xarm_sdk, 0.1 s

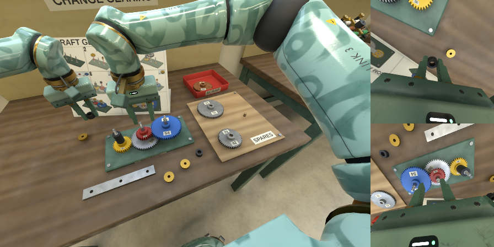R 520 -5 123, 0 0 -100, 6 100 0, 39. L 644 173 83, 0 -1 -100, -20 98 -1, 23. Base. Camera 218 -26 412, 62 -23 -75, -35 -94 0
right.set_servo_cartesian([519.8, -4.7, 122.8, -179.9, -0.1, 176.4])
right.set_gripper_position(303)
left.set_servo_cartesian([644.2, 172.7, 82.7, -179.6, 0.1, -168.4])
left.set_gripper_position(181)
base.move(0.0, 0.0, 0.0)

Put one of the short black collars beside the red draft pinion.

right.set_servo_cartesian([490.5, -44.7, 128.1, -179.9, -0.2, 174.9])
left.set_servo_cartesian([627.2, 147.8, 116.6, -179.7, 0.0, -170.6])
left.set_gripper_position(135)
